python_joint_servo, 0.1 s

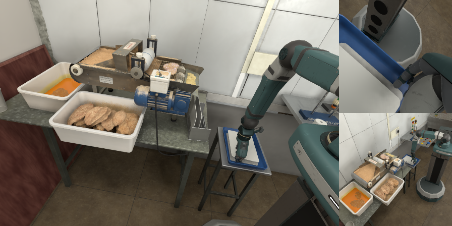R joints 89 84 91 13 -171, 45 -407 707, -9 -48 -87, 11 87 -49, 33, tips 15 14 124, 15 82 125, 6 43 72. Torso joints 815. Base. Camera 514 280 1465, -7 -80 -60, -99 -1 12
arm.servo_j([1.558, 1.474, 1.586, 0.221, -2.985])
arm.gripper.move(0.033)
arm.move_thumb(0.015, 0.014, 0.124)
arm.move_index(0.015, 0.082, 0.125)
arm.move_middle(0.006, 0.043, 0.072)
torso.move(0.815)
base.move(0.000, 0.000, 0.000)

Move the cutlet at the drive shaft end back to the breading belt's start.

arm.servo_j([1.558, 1.482, 1.580, 0.216, -2.984])
arm.gripper.move(0.032)
arm.move_index(0.015, 0.080, 0.125)
arm.move_middle(0.006, 0.043, 0.074)
